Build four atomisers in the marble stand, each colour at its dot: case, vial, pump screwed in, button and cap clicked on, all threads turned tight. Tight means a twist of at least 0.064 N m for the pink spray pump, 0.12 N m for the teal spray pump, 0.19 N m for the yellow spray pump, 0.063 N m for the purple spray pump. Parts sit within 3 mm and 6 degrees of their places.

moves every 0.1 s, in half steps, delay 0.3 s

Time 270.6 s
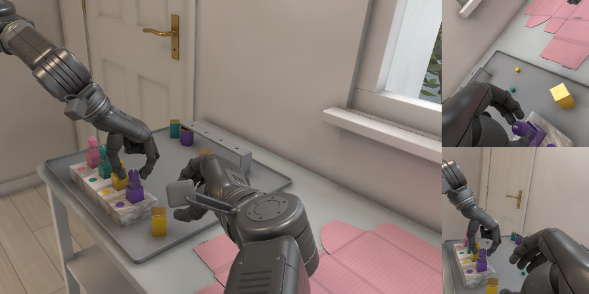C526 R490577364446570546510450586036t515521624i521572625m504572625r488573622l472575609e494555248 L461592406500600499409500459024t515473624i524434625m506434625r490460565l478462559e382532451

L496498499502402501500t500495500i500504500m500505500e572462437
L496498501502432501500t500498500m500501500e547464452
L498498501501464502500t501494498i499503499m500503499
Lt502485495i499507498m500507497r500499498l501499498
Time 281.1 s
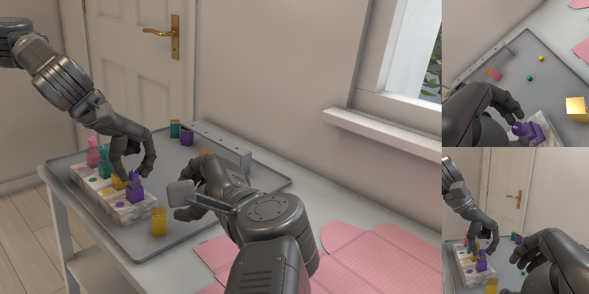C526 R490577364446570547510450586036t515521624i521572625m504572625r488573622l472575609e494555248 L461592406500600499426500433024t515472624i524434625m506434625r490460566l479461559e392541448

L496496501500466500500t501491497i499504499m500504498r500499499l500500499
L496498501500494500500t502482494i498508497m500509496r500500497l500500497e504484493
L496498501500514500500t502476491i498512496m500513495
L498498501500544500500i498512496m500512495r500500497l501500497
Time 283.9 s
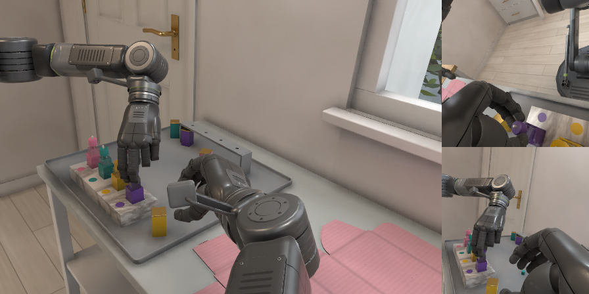C526 R490577364446570547510450586036t515521624i521572625m504572625r488573622l472575609e494555248 L462592406500600499499501600014t516468624i524438625m506439625r490457556l478458551e391550448

L496498501500394500500i500499500e425472530
L496498501499394498500t500501500i500499500m500499500r500501502l500501501e436448523
L498496499499404498500m500499500r501503503l501503503
L498496499499412498500t500501500i500499500r500502506l501502505
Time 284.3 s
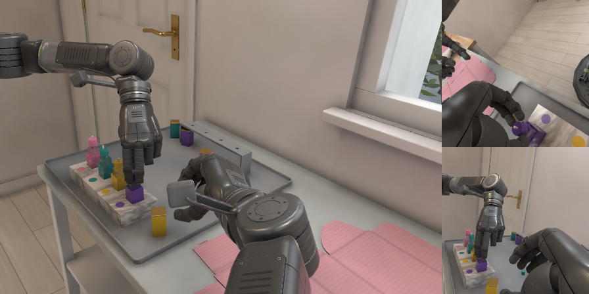C526 R490577364446570547510450586036t515521624i521572625m504572625r488573622l472575609e494555248 L462593406499600501463499593020t515471624i524436625m506435625r490457556l478458551e382548452

L498496499498416499500t500501500i500499500r500501504e487452499
L498498499498416501500r500500503l500500502
L498498501500416500500r500500502l500500502
L498500501500410500500r500500502
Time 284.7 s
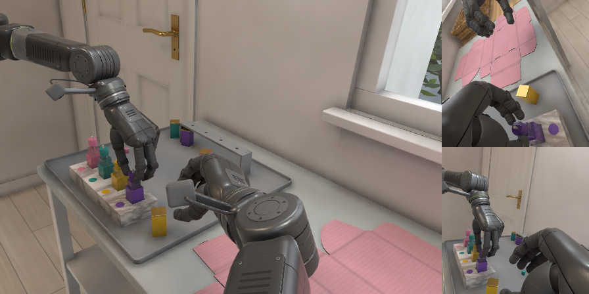C526 R490577364446570547510450586036t515521624i521572625m504572625r488573622l472575609e494555248 L461593406500600501414499551022t515472624i524435625m506434625r490460560l479461554e373538455

L500498500499402498500r500500502l500500502e553488482
L500496500499392498500r500500502
L500496500502384499500r500500502l501500502
L498496501502382499500e601494451
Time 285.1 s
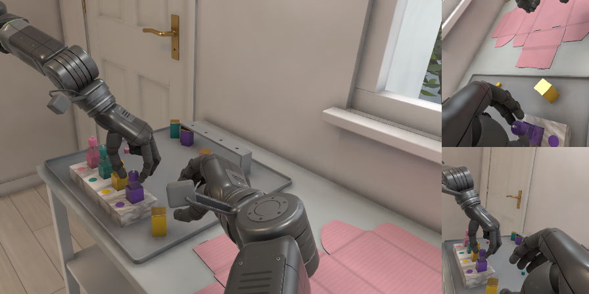C526 R490577364446570547510450586036t515521624i521572625m504572625r488573622l472575609e494555248 L461593406499600500400499498023t515472624i524434625m506434625r490460563l478461557e375533454

L498498501502380499500m500501500
L498498501501384502500t500497500i500503500m500505500e593482436
L498500499501394502500e582464433
L498496499501422502500t500497500i500503500m500504500e556460446
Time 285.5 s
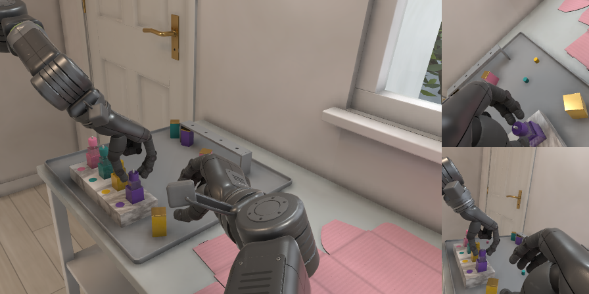C526 R490577364446570546510450586036t515521624i521572625m504572625r488573622l472575609e494555248 L461593406500600500427500432023t515472624i524434625m506434625r490460566l479461559e391532448

L496498499500454500500t500497500i500503500m500502500
L496496501500482500500i500503500
Lt500496499i499501500m500503499
Lt501488496i498504498m500507497r500500498l500500498
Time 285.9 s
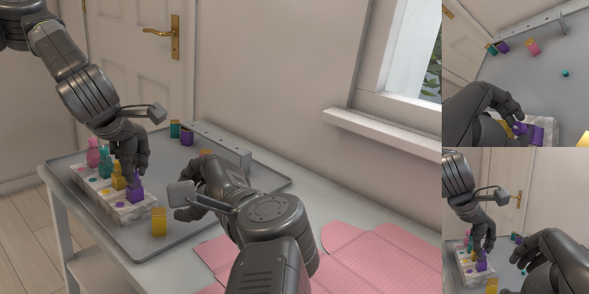C526 R490578364446570546510450586036t515521624i521572625m504572625r488573622l472575609e494555248 L462593406500600500486500401017t515470624i524437625m506439625r490460566l479461559e405527436

Lt502480493i498508497m500510495r500500497
Lt502481493i499509497r500500497l501500497
Lt502481493i499510497m499509496r500500497
L498498501500504500500m499510496r500500497l501499498
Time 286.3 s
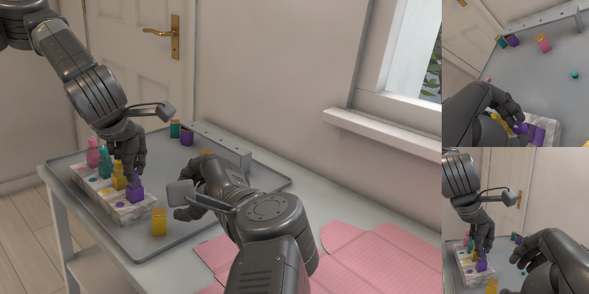C526 R490577364446570546510450586036t515521624i521572625m504572625r488573622l472575609e494555248 L461592406500600500494500400013t515467624i523438625m506440625r490460565l479461559e407526435

L498498501500518500500r500500497l500500498
L498498501500548500500t502481493i498510497r500500497l500500498e472484520
L496498501498580501500
L496498501498602501500t501481493r500499497l500499498
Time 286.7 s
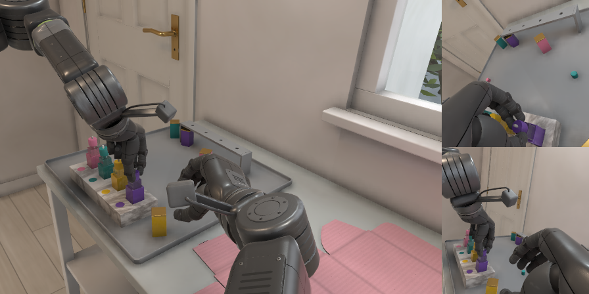C526 R490577364446570547510450586036t515521624i521572625m504572625r488573622l472575609e494555248 L461592406500600500493500400011t516466623i524439625m506441625r490460561l479461556e407526435

L496500501500612500500t500482493m500508496e412498558
L498498499499618498500t500484494l500499498
L498498499499618498500e402508551
L496498499498612501500t500485495i498509497m500507497r499499499l500499499
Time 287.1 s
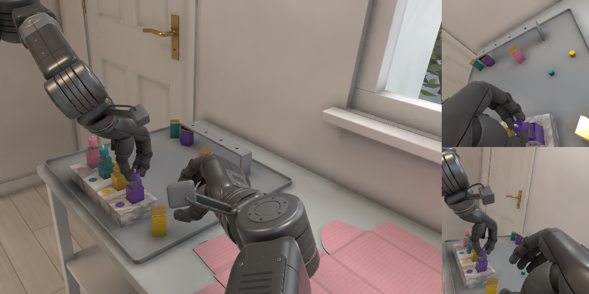C526 R490577364446570547510450586036t515521624i521572625m504572625r488573622l472575609e494555248 L461593406499600500451500413010t516466623i524439625m506442625r490460558l479460553e398524441

L496500501500604500500i498508497e430492525
L498498501498594501500r500498499
L498498501498584499500t499485495m500506497
L498498499498576499500
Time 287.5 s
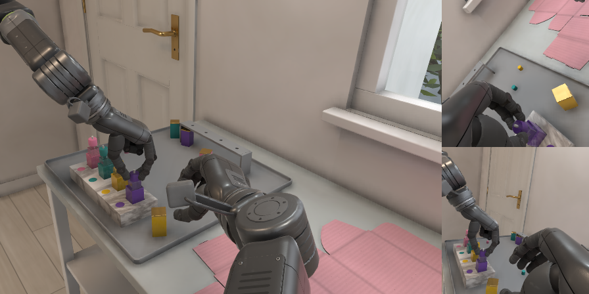C526 R490577364446570546510450586036t515521624i521572625m504572625r488573622l472575609e494555248 L461593406499600500404500472011t516466623i524439625m506442624r490459557l478459551e380525451

L498498501499574498500
L500498500499574498500t500483494m500507497r499499500e504560509
L500498500500576500500e513588509
L498498499500584500500t500482494i499509497e524610504
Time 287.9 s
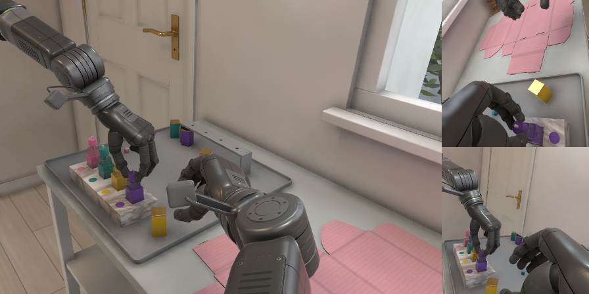C526 R490577364446570547510450586036t515521624i521572625m504572625r488573622l472575609e494555248 L461593406500600500404500528011t515466623i523439625m506442624r490457556l478459551e373525453

L496500499500598500500
L496500501500608500500
L498498501500608500500t501484494
L498498499500588500500t500491497i499505498m500504498
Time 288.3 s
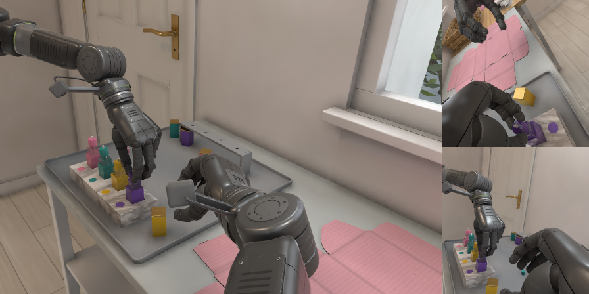C526 R490577364446570547510450586036t515521624i521572625m504572625r488573622l472575609e494555248 L462593406500600500430500571011t515466623i524439625m506441625r490457556l478459551e375539455

L496498499500556500500t500499500i500501500m500501500
Lt500501500i500499500m500499500
L496498501500502500500t500501500i500498500m500498500
L498498501502478499500t500501500i500498500m500498500
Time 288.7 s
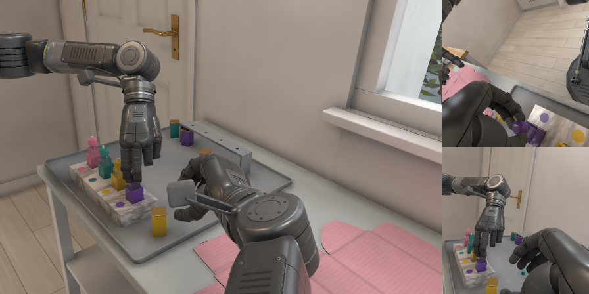C526 R490577364446570547510450586036t515521624i521572625m504572625r488573622l472575609e494555248 L462593406500600500489500599011t515466624i524439625m506441625r490457556l478459551e388548450

L498500501502446499500t500502500i500497500m500497500
L498498501502416499500t500503500i500497500m500497500e433486530
L496498501500396500500i500499500
L496496501499392498500m500497500r500501501l500501501e430454525
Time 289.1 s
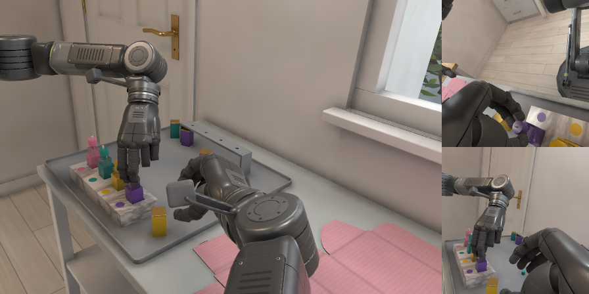C526 R490577364446570546510450586036t515521624i521572625m504572625r488573622l472575609e494555248 L461593406500600500494500600016t515469624i524437625m506439625r490457556l478459551e390548449

L498498499499400498500t500501500i499500500r500500503l501502503
L498496499499410498500i499499500r500501504l501502505e465444507
L498498499498414499500t500501500m500499500r501503505
L498496501498416499500r500503504e498450494
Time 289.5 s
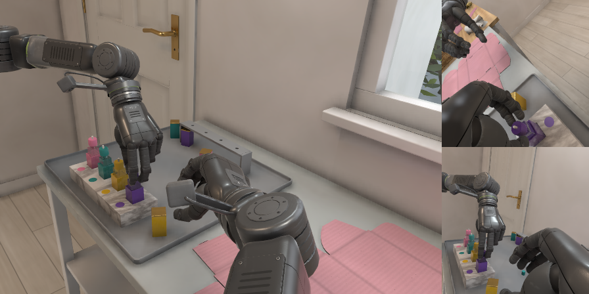C526 R490577364446570547510450586036t515521624i521572625m504572625r488573622l472575609e494555248 L461593406499600501438499578021t515471624i524435625m506436625r490457556l478459551e377544454

L498500499500420500500r500502504l500500502
L498498499500414500500r500500502
L498498501500406500500r500500502l500500502
L500496500499396498500r500500502e564490477
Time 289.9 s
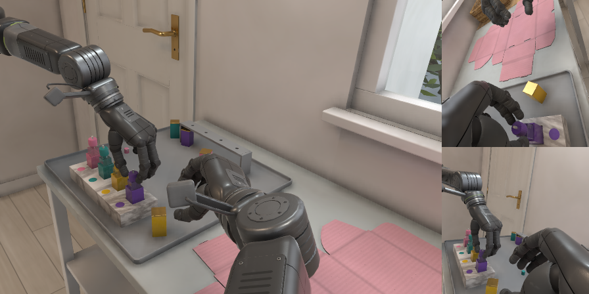C526 R490577364446570547510450586036t515521624i521572625m504572625r488573622l472575609e494555248 L461593406500600500405500532023t515472624i523434625m506434625r490460562l479461556e372534455

L500496500502390499500l500500502
L500496500502384499500r500499501
L500496500502380499500e604498446
L498498501500382500500t500498500i500502500m500503500l501500500
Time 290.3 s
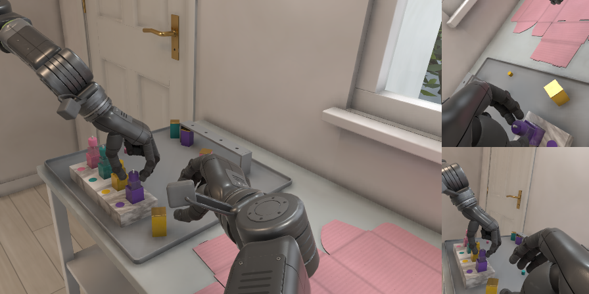C526 R490577364446570546510450586036t515521624i521572625m504572625r488573622l472575609e494555248 L461593406500600499404499472023t515472624i523434625m506434625r490460565l478461558e379531452

L496498499501390502500t500497500i500503500m500504500e587490438
L496498499501406502500t500497500m500504500e569470440
L496498501502440501500t500497500i500503500m500504500e542460456
L498498501500470500500t500497500i500503500
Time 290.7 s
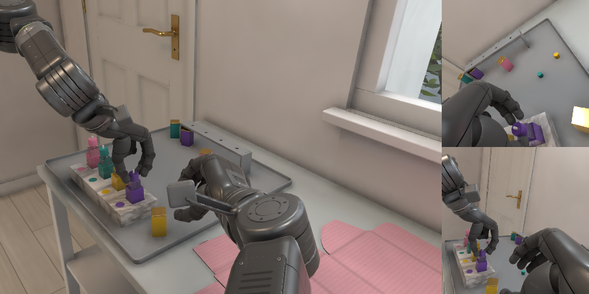C526 R490577364446570546510450586036t515521624i521572625m504572625r488573622l472575609e494555248 L462593406501600500450500414022t515472624i523434625m506434625r490460566l478461560e397531443

L496498501500494500500i500501500m500501500
L496498501498514501500t501490497i499503499m500505498r500500498l500500498e493490504
L498498501500548500500t502482494i499507498m500508496r500500497
L498498501500578500500t502481493i499509497m500509496r500500497l501500497
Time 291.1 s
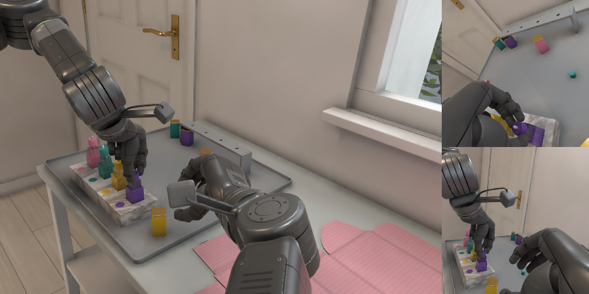C526 R490577364446570547510450586036t515521624i521572625m504572625r488573622l472575609e494555248 L462593406500600501493501400015t515469624i523438625m506439625r490460566l479461559e406526435

L498498499500602500500t501481493i499511497m499510496r500500497
L496498501498612501500t501481493m499511496r500500497l501499498
L496498501500616500500t501479492i498511496m499511495r500500497l500500498
L496498501500618500500t501480492r500500497l500500498
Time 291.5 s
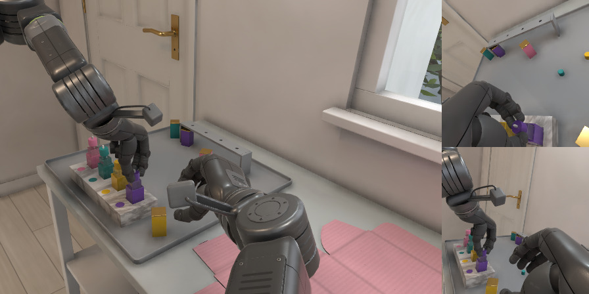C526 R490577364446570547510450586036t515521624i521572625m504572625r488573622l472575609e494555248 L462593406500600500467500406011t516466623i523439625m506440625r490460563l479461557e402524438

L498498499499614498500t500482493i498509496m500508496l500500498e411512540
L498498499498608499500t500483494i499508497r500499497l500499498
L498498501498596501500t500484494m500507497l500499498
L498498501498586501500
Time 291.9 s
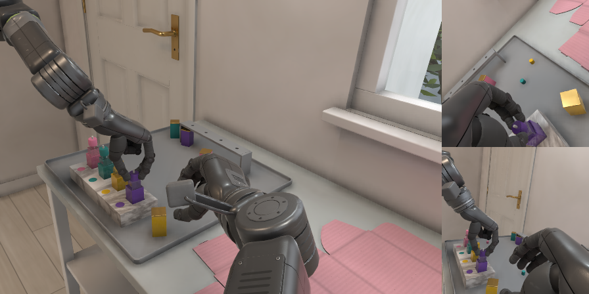C526 R490577364446570547510450586036t515521624i521572625m504572625r488573622l472575609e494555248 L461593406499600500411499454010t516466624i523440625m505441624r490460560l479461554e385526449

L500498500498580499500r499499499l500499499
L500498500498578499500t497484494
L500498500499578498500t496483494m501507497r499499499l500499499e506556507
L498498499499564498500i498510497r500499499
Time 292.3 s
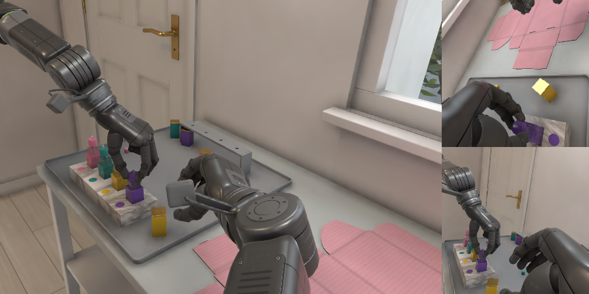C526 R490577364446570547510450586036t515521624i521572625m504572625r488573622l472575609e494555248 L461593406499600501401499511011t517466624i524440625m505441624r491459557l479460552e374527453

L496498499499542498500m501505498r500498499
L495498497500522500500t498492497i499506498m500502499r500499500
Lt500501500i500501500m499500500r500501501
Li500500499m499499500
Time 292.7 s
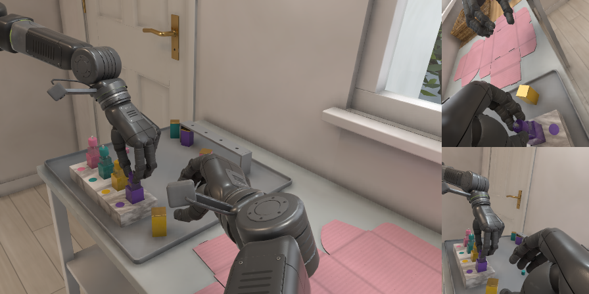C526 R490577364446570546510450586036t515521624i521572625m504572625r488573622l472575609e494555248 L462593406500600500421500561010t518466623i524438625m506443624r490458556l478458551e374535455

Lt499501500i500499500m500498500r500501500
Lt499501500i500498500m500497500
Lt499502500i500497500m500496500
Lt499503500m500496501
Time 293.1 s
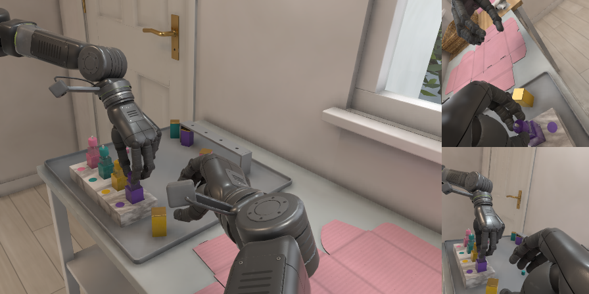C526 R490577364446570547510450586036t515521624i521572625m504572625r488573622l472575609e494555248 L461593406500600500427500568012t519467624i524437625m505443624r490458557l478458551e375537455

Li500499500
Lt500501500i500501500m500499500
Lt499500500i500501500m500497500r500501502l500501501
Lt499501500i499500500m501497500r500501506l501502506
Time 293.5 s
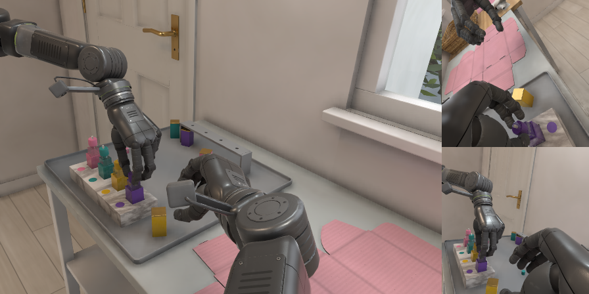C526 R490577364446570547510450586036t515521624i521572625m504572625r488573622l472575609e494555248 L461593406500600500427500568018t518470624i524434625m505439624r490458556l478458551e375537455

Lt498502500m501497500l500501504
Lm501498501l500501503
Lt499501501i500499501r500500502l500500502
Li500499500r500500502
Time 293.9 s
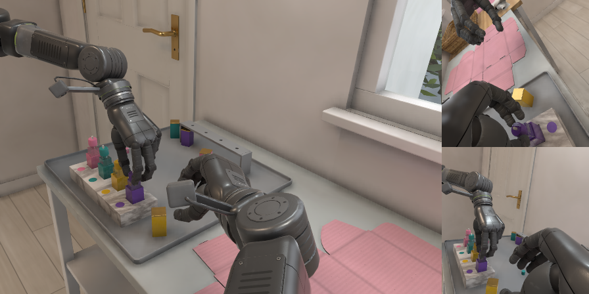C526 R490577364446570547510450586036t515521624i521572625m504572625r488573622l472575609e494555248 L461593406500600500427500568021t517471624i524435625m505436625r490459559l478460553e375537455

Lr500500502
L499496502r500500502l500500502
L497494503t500496500i500502500m500503500r500500502l501501503
Lt500494500i500504501m500505500
Lm500506500r500500501
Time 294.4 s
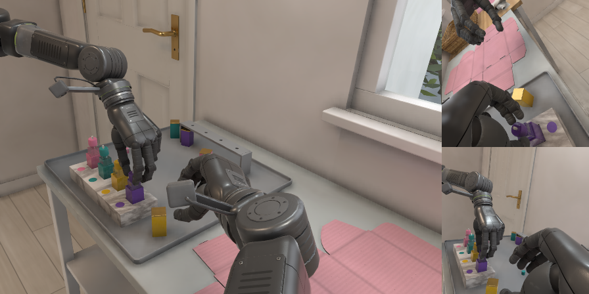C526 R490577364446570547510450586036t515521624i521572625m504572625r488573622l472575609e494555248 L461593406500600500427500568024t515473625i523434625m506434626r490460564l478460557e375537455

L498498501t499495500i500506500m500506500
Lt499499499i500507499m500501499
Lm500500499
Lt501488496i499505498m500506497r500500499l500500499
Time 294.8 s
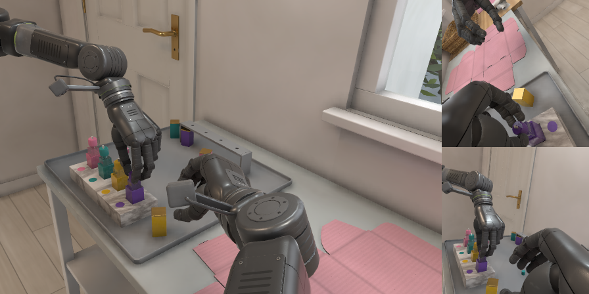C526 R490577364446570547510450586036t515521624i521572625m504572625r488573622l472575609e494555248 L461592406500600500427500568015t516468625i523437626m506439626r490460566l479461560e374537455

Lt502479493i499507497m499509496r500500497l500500497
L498498501500502500500t502481494m499508497l501500497
L498498499500518500500t502481494i498509497m500509497r500500497
L498498499500538500500r500500497l501499497
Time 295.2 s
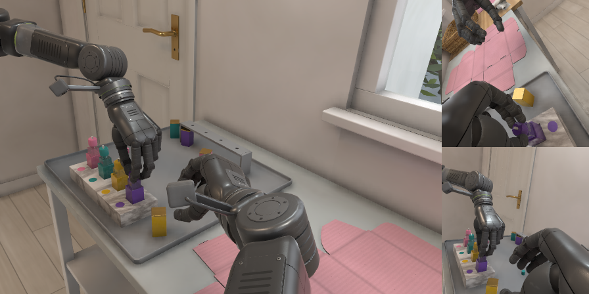C526 R490577364446570547510450586036t515521624i521572625m504572625r488573622l472575609e494555248 L461592406500600500427500568012t515468624i524441626m506440625r490460565l479461559e375537455

L498498499500556500500t501482494m500510496
L498498501500566500500r500500497l500500498
L498498501500572500500t498482494r500500497l500500498
L496498499500572500500t497479493i498511496l500500498e555516479
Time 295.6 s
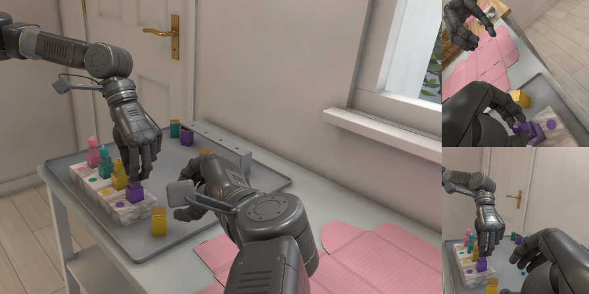C526 R490577364446570547510450586036t515521624i521572625m504572625r488573622l472575609e494555248 L461592406500600500439500579011t517466624i524440626m506440625r490460561l479460555e376539454

L496498499500566500500t496477491i498514495m500509495r500499498l500499498
L496496499500556500500t495475490i498515494m500510495
L496496499498534501500t493476490i497516494m500509496r499499498l500499499
L496498501500514500500t491476490r499499499l500499499
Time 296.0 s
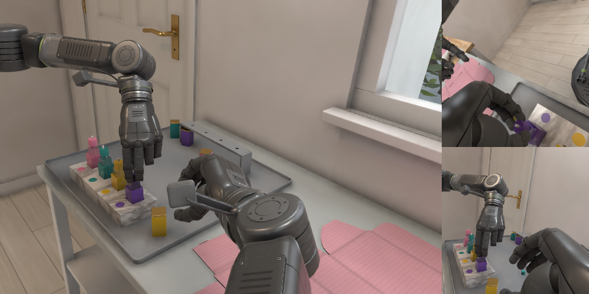C526 R490577364446570546510450586036t515521624i521572625m504572625r488573622l472575609e494555248 L462592406500600500480500598009t521465624i524439626m506443625r490460558l479460553e385544451

Lt490476490m500508496
Lt489476490r500498499l500499499
hold
Lt494488496i499508498m500504498r500499500
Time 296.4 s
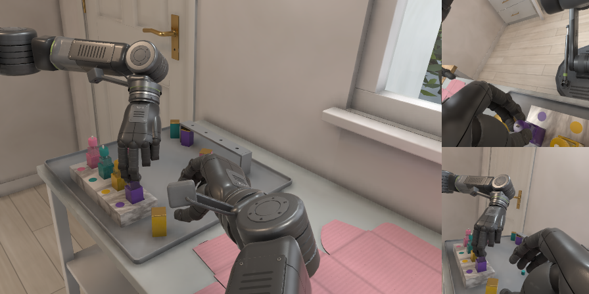C526 R490577364446570547510450586036t515521624i521572625m504572625r488573622l472575609e494555248 L462592406500600500500500600008t523465624i524439626m506444624r490459557l478459551e391545449

Lt501500500i501500500m501500500r500501501l500501501
Lt500501500i500499500m500499500
Lt499502500i499499500m500498500
Lt498502500i499498500m500497500
Lt499502499i500498499m500496500
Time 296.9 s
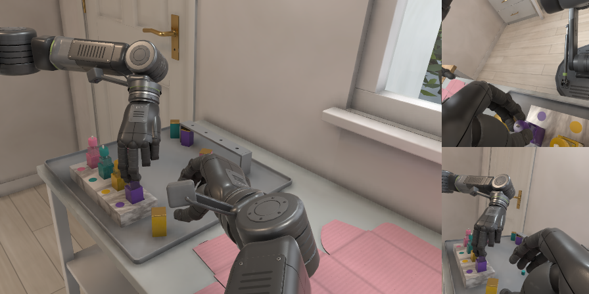C526 R490577364446570547510450586036t515521624i521572625m504572625r488573622l472575609e494555248 L462592406500600500500500600010t525466624i524437626m506444624r490458557l478459551e391545449

Lt496506500i500495499m500491501r500501502l501501502
Lt494505500i500497500r500501504l501501504
Lt494503500i500499500l500501503
Lt496501500m501499500l501502503
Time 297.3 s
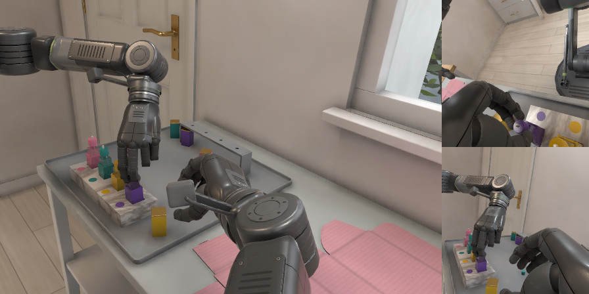C526 R490577364446570546510450586036t515521624i521572625m504572625r488573622l472575609e494555248 L461592406500600500500500600016t523468624i524435626m506440624r490458557l478459552e391545448

Lt497500500r500500502l501501503
hold
Lt499500500r500500502
Lr500500502l500500502
Lr500500502
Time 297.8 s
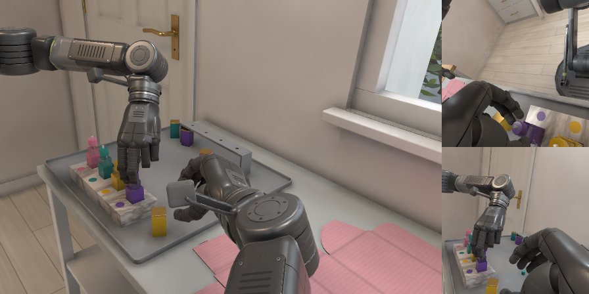C526 R490577364446570547510450586036t515521624i521572625m504572625r488573622l472575609e494555248 L461592406500600500500500600024t516473624i524433625m506434625r490459562l479462557e391545448

L496494501r500500502
L494472502500496500500
L491452506500492500500e487472506
L476446521500478500500e461468517
L462458537500466500500e435476528
L453472548500458500500e417486532
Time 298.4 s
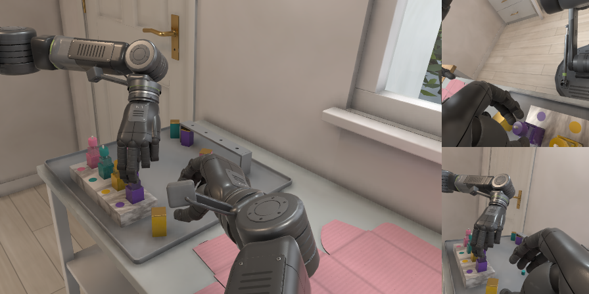C526 R490577364446570546510450586036t515521624i521572625m504572625r488573622l472575609e494555248 L461591406500600500499500600024t515473624i524433625m506434625r490459565l479461559e390544449

L453484548499458498500e416490528
L454490545500458500500
L454494545500458500500
L454498545500458500500
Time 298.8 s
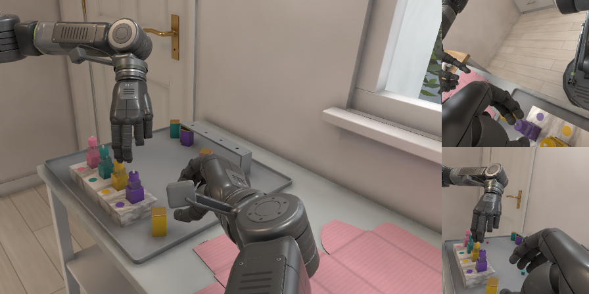C526 R490577364446570547510450586036t515521624i521572625m504572625r488573622l472575609e494555248 L456583412500600500480500598024t515473624i524433625m506434625r490459565l479461559e380539453

L453504548500458500500
L457512540500462500500
L465520532500470500500
L480516518500482500500
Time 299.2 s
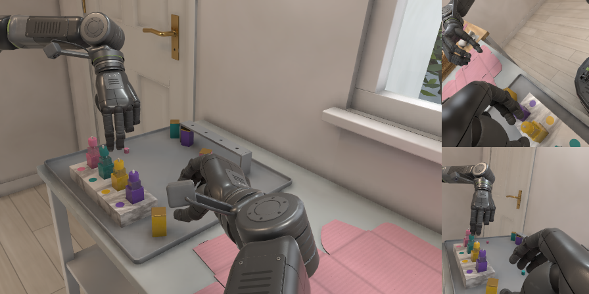C526 R490577364446570547510450586036t515521624i521572625m504572625r488573622l472575609e494555248 L447582421500600500453500588024t515473624i524433625m506434625r490459565l479461559e363538457

Le485494500
L498500501
hold
hold
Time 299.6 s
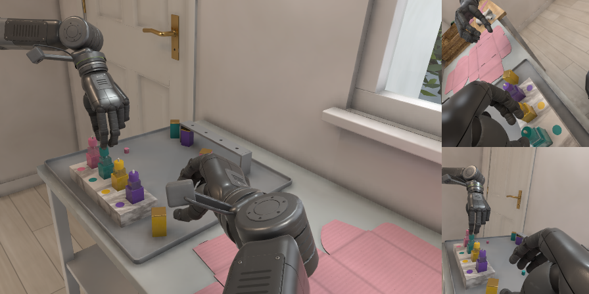C526 R490577365446570546510450586036t515521624i521572625m504572625r488573622l472575609e494555248 L441585427500600500436500577024t515473624i524433625m506434625r490459565l479461559e352540458

L498512501
L498526499
L498532499
L498524499
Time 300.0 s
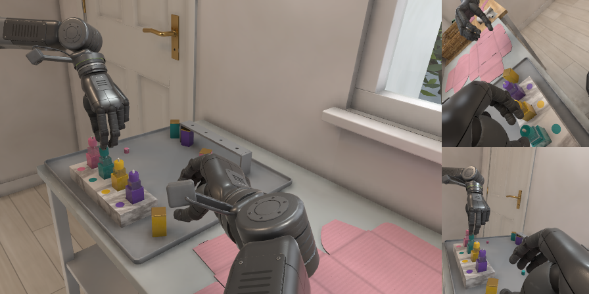C526 R490577364446570547510450586036t515521624i521572625m504572625r488573622l472575609e494555248 L441585427500600500436500577024t515473624i524433625m506434625r490459565l479461559e351539458

L498512501500494500500
L498504499500486500500
L498500501500456500500
L498498501500426500500
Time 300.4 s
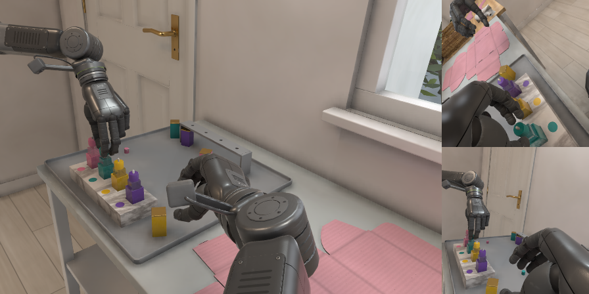C526 R490577365446570546510450586036t515521624i521572625m504572625r488573622l472575609e494555248 L441590427500600500436500577024t515473624i524433625m506434625r490459565l479461559e351541458

L496496499499410498500e453472496
L498496499501412498500
L498498499500414500500
L499498498500412500500
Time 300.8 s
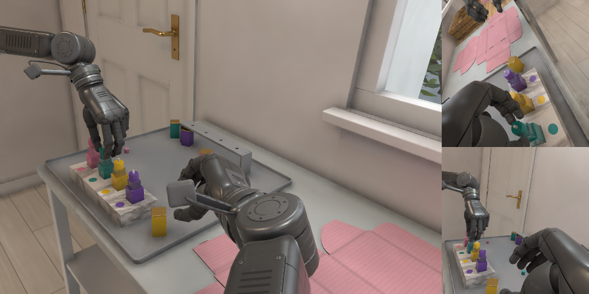C526 R490577365446570546510450586036t515521624i521572625m504572625r488573622l472575609e494555248 L441591428499600500418499557024t515473624i524433625m506434625r490459565l479461559e347540458

L499498498500408500500
L499496498499402498500
L500496500499392498500
L500496500502384499500
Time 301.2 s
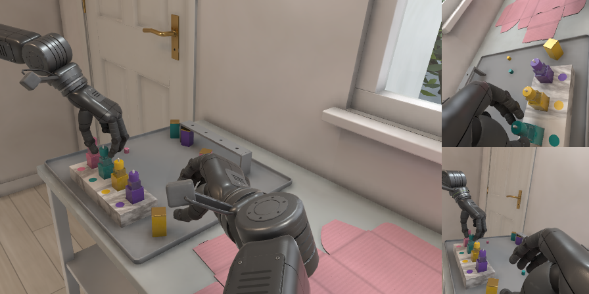C526 R490577364446570546510450586036t515521624i521572625m504572625r488573622l472575609e494555248 L440591427499600500400499504024t515473624i524433625m506434625r490459565l479461559e344536457

L500498500502378499500
L500498500502378499500t500496500i500505500m500504500e630492482
L500498500500384500500m500505500e621476472
L498498501501406502500t500496500i500505500m500505500e597458468
